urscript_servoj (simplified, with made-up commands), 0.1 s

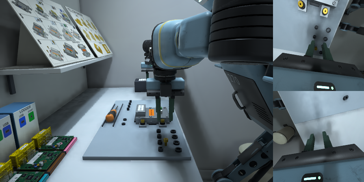R joints 117 64 -81 117 -89 96 -38, 453 -312 94, 1 0 -100, 100 2 1, 28. L joints 133 46 -101 126 96 -84 -11, 411 178 86, 0 0 -100, -100 -1 0, 26. Torso joints 363. Base. Camera 451 759 308, 8 -97 -23, -100 -7 -4
right: servoj([2.0458, 1.1206, -1.4191, 2.0481, -1.5524, 1.6677, -0.6619])
right: rq_move(191)
left: servoj([2.3210, 0.8077, -1.7573, 2.1916, 1.6778, -1.4577, -0.1989])
left: rq_move(194)
set_torso([0.363])
set_base([0.000, 0.000, 0.0000])

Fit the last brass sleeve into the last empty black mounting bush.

right: servoj([2.0492, 1.1206, -1.4173, 2.0472, -1.5501, 1.6713, -0.6626])
left: servoj([2.3391, 0.9210, -1.8031, 2.2122, 1.6576, -1.4528, -0.2932])
set_torso([0.361])
set_base([0.000, 0.000, 0.0001])
